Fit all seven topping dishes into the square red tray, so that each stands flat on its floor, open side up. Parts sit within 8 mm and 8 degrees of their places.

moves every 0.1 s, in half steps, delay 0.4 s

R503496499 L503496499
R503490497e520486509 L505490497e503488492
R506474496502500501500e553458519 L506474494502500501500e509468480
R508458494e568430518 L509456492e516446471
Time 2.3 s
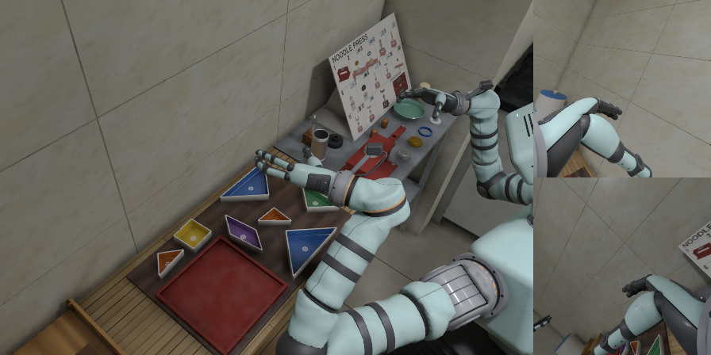C547 R601668475429494430430499571081t513490603i518589604m503590605e679738475 L514643403456522587589522539080t513510603i518411604m503411605e523687327

R508446494e567414514 L509446492e516432470
R505442497e559408513 L506442494e515428473
R502452501500500500500e546418507 L503450499e513434479
R499462502e535434497 L501462503e512446483
R499464504e531434495 L499462502e509448484
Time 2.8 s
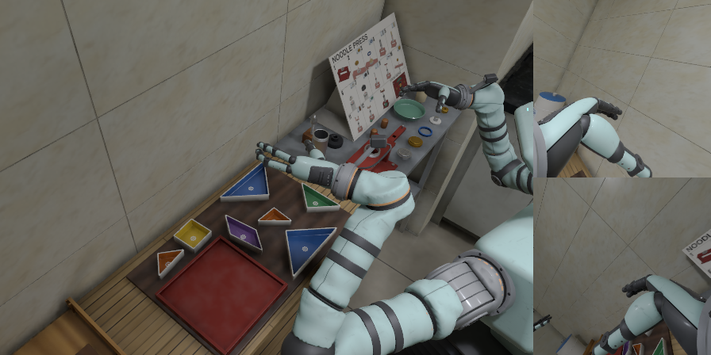C547 R602661474429494430430499571081t513490603i518589604m503590605e688729479 L514636402456521587589522540080t513510603i518411604m503411605e525680324

R501462503e530430497 L501460503e509446484
R502466501498500499500e531432495 L501464503e509448486
R502478501e530442493 L501476503e508460488
R501494503e522464497 L501492503498500499500e504482495
Re509486503
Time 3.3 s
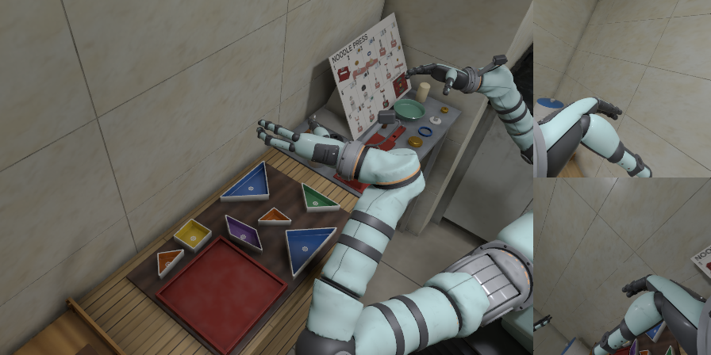C547 R602649475429494430430498571081t513490603i518589604m503590605e701706480 L514623402456521587589522540080t513510603i518411604m503411605e528662318

R499500502
hold
L503494497
B501499500
B510496500
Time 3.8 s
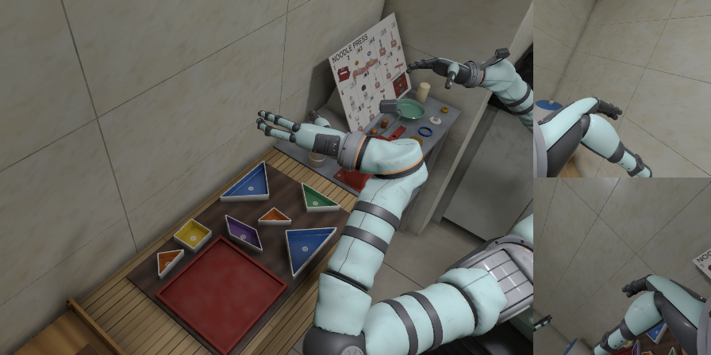C547 R601646475429493430430499571081t513490603i518589604m503590605e707694479 L514620403456522587589522540080t513510603i518411604m503411605e530654316

B524490500
B536485501
B542482501
R499502515 B542482500
R503494499500500500500 B535485500
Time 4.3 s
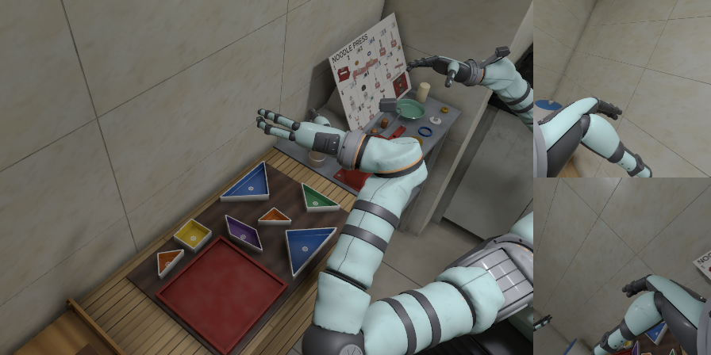C547 R601645475429494430430499571081t513490603i518589604m503590605e707694482 L514620403456522587589522540080t513510603i518411604m503411605e529654318

B522491500
hold
hold
hold
R499500502
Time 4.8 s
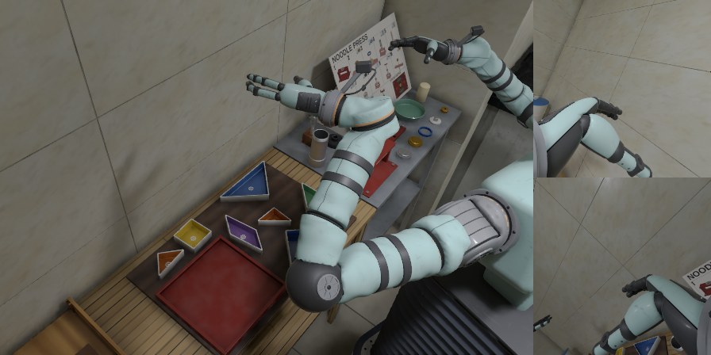C547 R596647502429493430430500571081t513490603i518589604m503590605e703694504 L509621429456523587589522539080t513510603i518411604m503411605e525654340

hold
hold
hold
hold
hold
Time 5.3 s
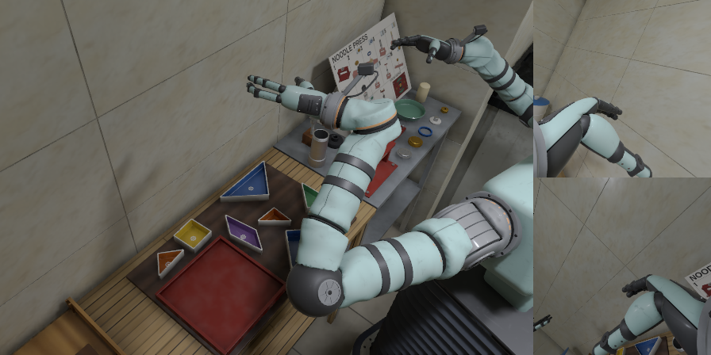C547 R597645500429494430430499571081t513490603i518589604m503590605e702693506 L509620428456522587589522540080t513510603i518411604m503411605e525654342

hold
L501500503498504499500t500496501i500504501m500504500
L501506504497510497500t500490501i500510501m500510500
L500512506493518496500t500489501i500512501m500512500
L499518508489526494500t500488500i500512500m500512500
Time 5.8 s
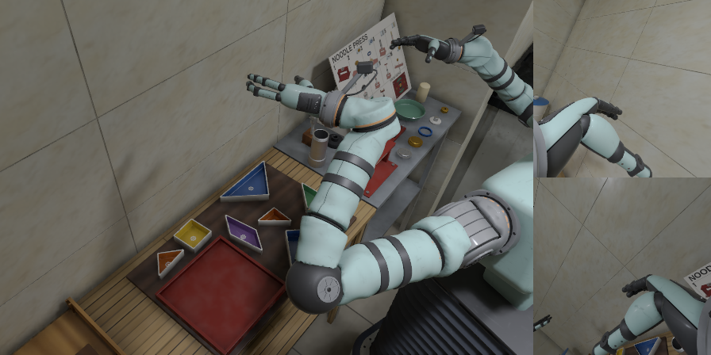C547 R597645501429494430430499571081t513490603i518589604m503590605e703694506 L509620428456522587589522540080t513510603i518411604m503411605e525654342

L499522510487530494500t500489500i500511500m500512500
L500524513487532494500t500489500i500511500m500512500
L499524515487534494500t500487500i500511500m500512500
L499524515485534495500t500489500i500512500m500512500
L499524515485534495500t500490500i500511500m500512500
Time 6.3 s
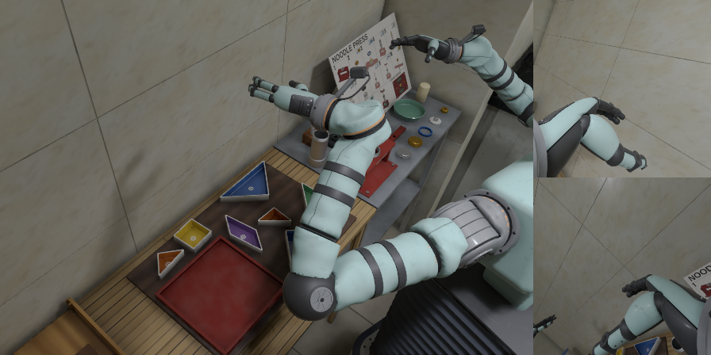C547 R597645501429494430430499571081t513490603i518589604m503590605e702694506 L509623430469529591594521526062t513498605i518424606m503423605e524662343

L499524515484534497500t500491500i500506500m500505500
L499524515484534499500t500497500i500504500m500504500e498520518
L499524516485534499500t500498500m500501500e497516516
L499524516485534499500t500495498i500505498m500503499e496506518
L501524517485534501500t500498500i500501500m500501500
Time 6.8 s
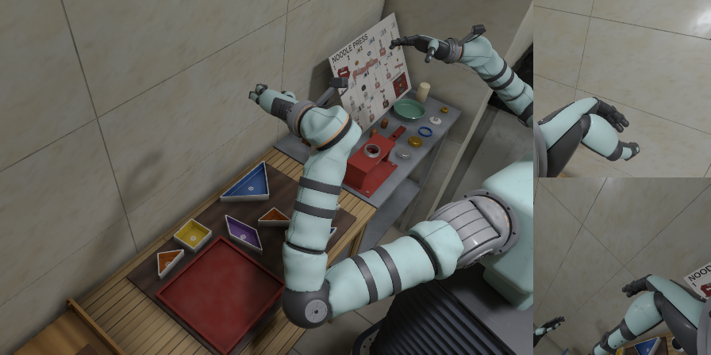C547 R597645501429494430430499571081t513490603i518589604m503590605e702694506 L509633435504544590598515489025t513481605i518443606m504443605e525673345

L501522517484534503500t500499500
L501524517484532503500
L501524517484532503500
L501526517484534505500
L501524517485534506500e491498535
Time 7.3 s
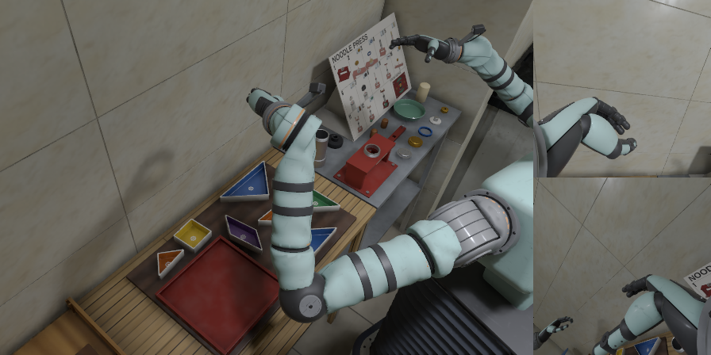C547 R596645501429494430430499571081t513490603i518589604m503590605e703693506 L509641440532556576589511455016t513475604i518447605m504446605e524677349

L503524518487532506500e490496537
L502526520487532508500e491490535
L503526518486534510500e491490539
L504524518486534510500e493490542
L504524518488532511500e493494546
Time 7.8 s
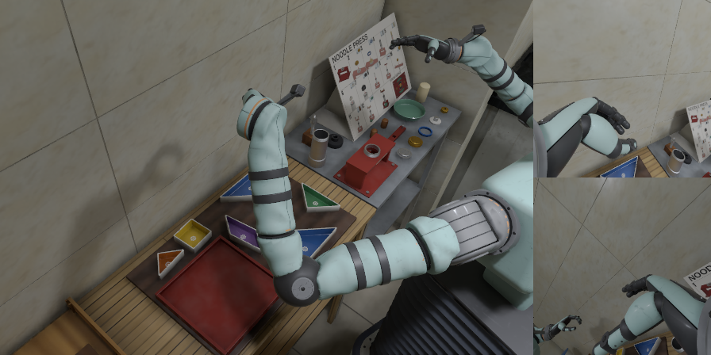C547 R596645501429494430430499571081t513490603i518589604m503590605e703693506 L509649444551568553569505428017t513476604i518446606m504446605e521675355

L504526518490532511500e493492546
L504526518490532511500e496492545
L504526518490532511500
L504526518489534513500
L504526518491534514500
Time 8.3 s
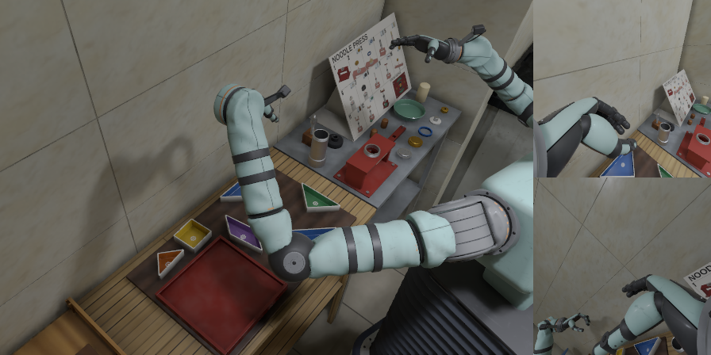C547 R597645501429494430430499571081t513490603i518589604m503590605e703693506 L509658449557578526542500409017t513476604i518446606m504446605e519672365

L504526518493532515500
L507528517494532517500
L507528517494534517500
L507528517495534515500
L505528516497532516500
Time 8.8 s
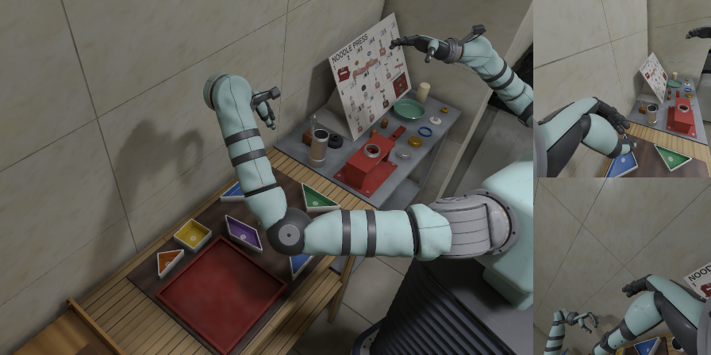C547 R596645501429494430430499571081t513490603i518589604m503590605e703693506 L509665453553585502514494401017t513476604i518446606m504446605e518670378

L505528516497532516500
L507528517499534516500
L508530515499534516500e513512542
L508530515501532517500
L508530515501532517500
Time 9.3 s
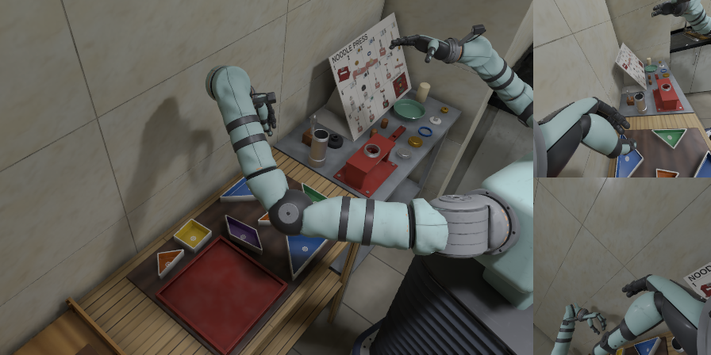C547 R597645501429494430430499571081t513490603i518589604m503590605e703693506 L509675458536592481480488403017t513476604i518446606m504446605e519669389

L506530515503534518500e510502527
L506530515503534516500
L506532513503532516500
L508534513505532516500e510516520
L506534513508534515500e510516516
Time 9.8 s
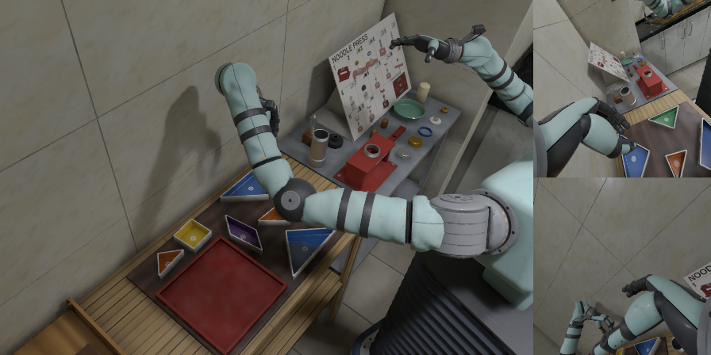C547 R597645501429494430430499571081t513490603i518589604m503590605e703694506 L510685463513595473452482414017t513476604i518446606m504446605e522671398

L504534512508534513500
L504536512508534513500
L506538513508534513500e515526511
L506538513510532514500e512524508
L505540510510532514500e516532509
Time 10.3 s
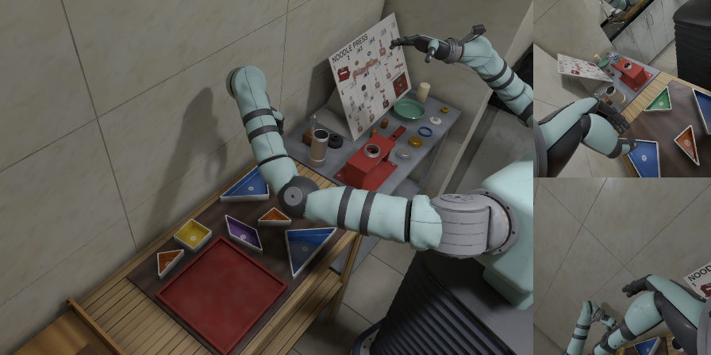C547 R597645501429494430430499571081t513490603i518589604m503590605e703694506 L510694467493597476431478431017t513476604i518446606m504446605e525674403

L505544510511534512500
L504546512513534511500
L504548512513534511500
L503554509513534511500
L503562509514532509500
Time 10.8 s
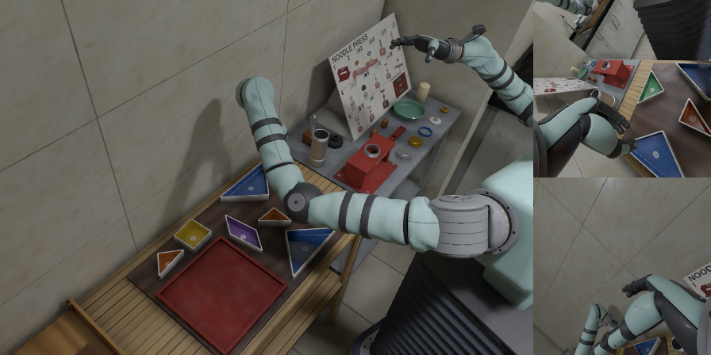C547 R597645501429494430430499571081t513490603i518589604m503590605e703693506 L510706471475596489416473454017t513476604i518446606m504446605e528682406

L503570509513528506500
L504574508511524506500
L503558503507516504500
L503534499503508503500
L501516496
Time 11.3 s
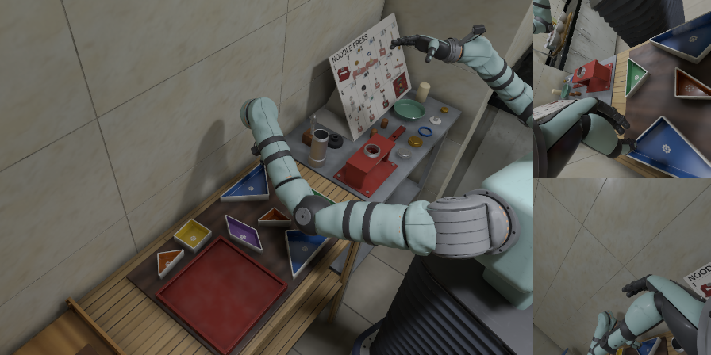C547 R597645501429494430430499571081t513490603i518589604m503590605e703693506 L511722476466593511407469479017t513476604i518446606m504446605e534694407

hold
L503496499
hold
hold
hold
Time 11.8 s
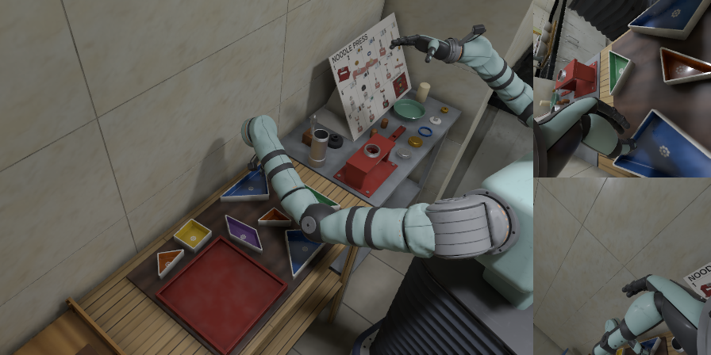C547 R597645501429494430430499571081t513490603i518589604m503590605e703693506 L511736477465591521406467490017t513476604i518446606m504446605e539701407

L501494496
L503492497
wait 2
L499510496e510506508
L499524496t500498500i500504500m500503500
L501532496t500495500i500507500m500505500
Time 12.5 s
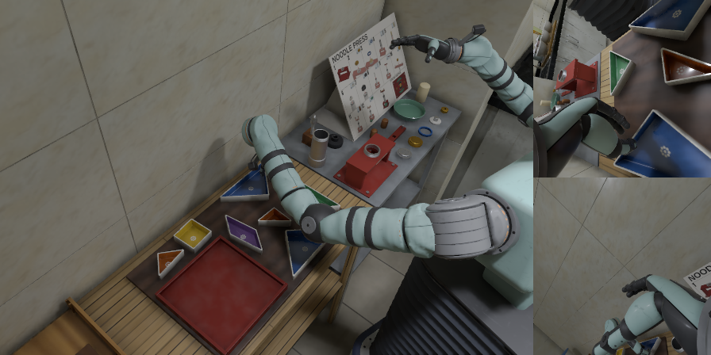C547 R597645501429494430430499571081t513490603i518589604m503590605e703693506 L511735477465591521406467490017t513476604i518446606m504446605e539701407

L501534496m500505500
L501526496t500495500i500507499m500506500
L501512498t500496500i500506500m500506500
L501504498t500496500i500501500m500506500
Lt500495500i500500499m500505499
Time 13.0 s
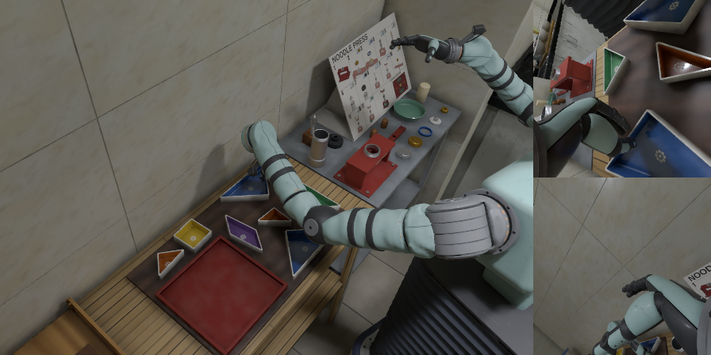C547 R597645501429494430430499571081t513490603i518589604m503590605e703693506 L511741477465592521406467490010t513473604i518451606m504449606e541703407

Lt500497499i500505498m500501499
Lt501492497i499509497m500502498
L501496498500498500500t501488494i499512496m500504497
Lt501487495
hold
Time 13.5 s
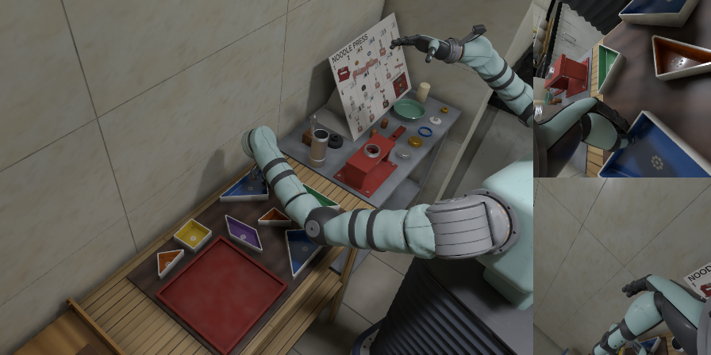C547 R597645501429494430430499571081t513490603i518589604m503590605e703693506 L511745477465591521406467490002t513469605i518454606m503455606e542704407

Lt501486495m500503499
hold
L503486497501502504500
L503476497499502508500
L503462497498502512500
L504446495499502515500
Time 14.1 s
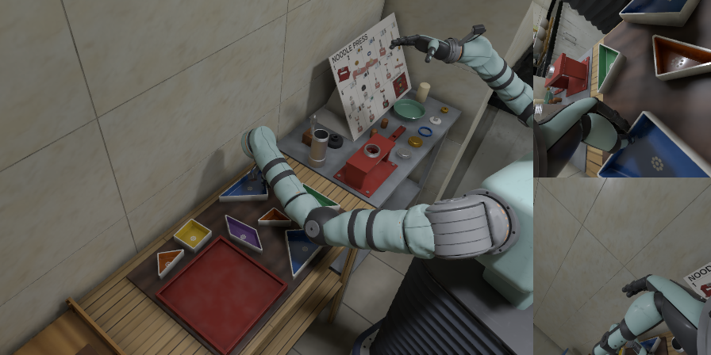C547 R597645501429494430430499571081t513490603i518589604m503590605e703693506 L511745477465592520406467489000t513468604i518457605m503456604e542704407

L497440484499496510500
L489444471499488502500
L482460454500478500500
L473478441500468500500
L469488433500464500500
